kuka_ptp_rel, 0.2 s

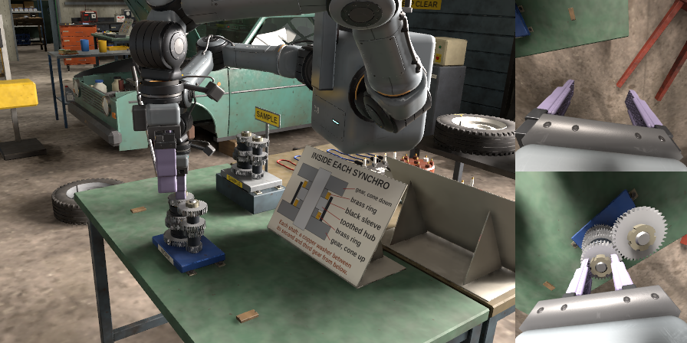R joints 95 44 -110 111 -74 -2 163, 437 -224 180, 0 0 -100, 13 99 0, 37. L joints 144 40 -139 95 -78 38 131, 500 343 446, 0 0 -100, 0 100 0, 94. Torso joints 552. Base. Camera 529 1131 732, -22 -92 -34, -97 22 1

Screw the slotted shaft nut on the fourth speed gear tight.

R: PTP_REL {A1 -0.09, A2 -0.02, A3 0.10, A4 0.09, A5 -0.09, A6 -0.19, A7 1.31}
R: GRIP(51.7)
